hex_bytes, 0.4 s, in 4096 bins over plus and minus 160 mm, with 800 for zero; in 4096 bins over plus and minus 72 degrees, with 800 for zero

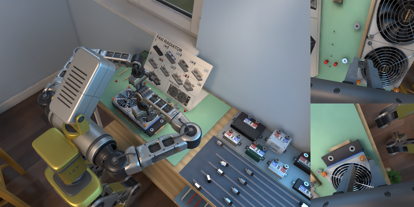R -51 1025 694, 0 100 0, -82 0 -57, 31. L -86 1033 915, 1 100 0, -68 0 -74, 18. Base. Camera 1938, 0 79 62, 100 0 0

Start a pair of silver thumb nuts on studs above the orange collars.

6B86B18277FD8005A6C336D897A7E07FD7F8316FFF800800800
